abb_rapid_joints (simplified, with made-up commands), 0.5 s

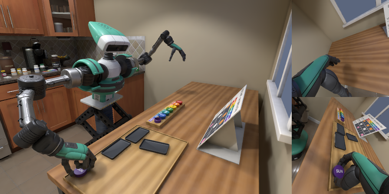R joints 80 97 -81 70 134 -79 -92, 368 -594 24, 0 0 -100, 54 84 0, 38, tips 15 21 124, 23 74 125, 6 74 125, -10 40 63, -21 39 56. L joints 124 85 -72 112 78 -104 45, 430 421 309, 1 0 -100, -91 -42 -1, 96, tips 15 12 123, 21 -106 124, 4 -106 125, -13 -107 122, -28 -104 102. Torso joints 209. Base. Camera 776 -893 464, -41 85 -34, 90 43 0
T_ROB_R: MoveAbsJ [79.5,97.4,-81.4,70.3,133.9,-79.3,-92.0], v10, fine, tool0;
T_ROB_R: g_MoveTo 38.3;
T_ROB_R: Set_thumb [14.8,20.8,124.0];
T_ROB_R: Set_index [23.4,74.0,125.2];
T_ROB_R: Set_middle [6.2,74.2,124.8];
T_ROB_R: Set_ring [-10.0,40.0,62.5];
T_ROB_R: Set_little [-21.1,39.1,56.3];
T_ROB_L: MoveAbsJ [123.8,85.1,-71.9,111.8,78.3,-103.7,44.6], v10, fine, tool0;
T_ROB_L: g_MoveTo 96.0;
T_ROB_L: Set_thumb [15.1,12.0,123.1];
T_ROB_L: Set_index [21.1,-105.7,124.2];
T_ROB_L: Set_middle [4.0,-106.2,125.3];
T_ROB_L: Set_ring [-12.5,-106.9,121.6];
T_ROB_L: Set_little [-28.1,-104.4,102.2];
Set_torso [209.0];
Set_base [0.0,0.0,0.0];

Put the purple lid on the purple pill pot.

T_ROB_R: MoveAbsJ [83.9,102.6,-76.0,87.5,128.5,-75.8,-72.9], v200, fine, tool0;
T_ROB_R: g_MoveTo 23.3;
T_ROB_R: Set_thumb [15.8,29.8,123.0];
T_ROB_R: Set_index [23.4,67.9,124.3];
T_ROB_R: Set_middle [6.4,69.2,123.8];
T_ROB_R: Set_ring [-9.9,40.6,57.3];
T_ROB_R: Set_little [-21.1,40.6,52.1];
T_ROB_L: MoveAbsJ [124.0,84.7,-71.7,111.5,78.3,-104.0,44.5], v10, fine, tool0;
Set_torso [207.1];
